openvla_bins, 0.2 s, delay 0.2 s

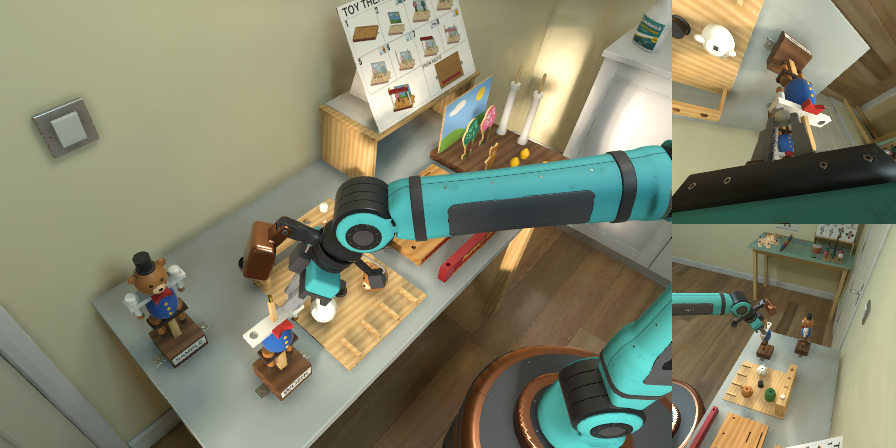R -73 121 795, -50 60 63, 0 72 -69, 19. Camera 875, 0 -69 -73

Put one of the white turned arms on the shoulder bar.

128 128 128 128 128 128 0
